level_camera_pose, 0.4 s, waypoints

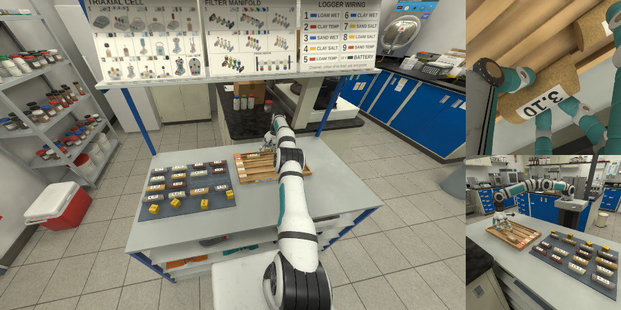R 260 714 844, -2 99 14, -17 -14 98, 33, tips 0 -27 146, 89 -29 145, 14 19 146, -14 19 145, -89 -29 145. Base. Camera 1664, 0 68 73, 100 0 0
R565679461498599514483486598033t500500500i500500500m500500500r500500500l500500500 B500500500

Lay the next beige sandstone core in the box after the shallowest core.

R561689460498599513484486598018t500525485i501500500m499479491r500481492
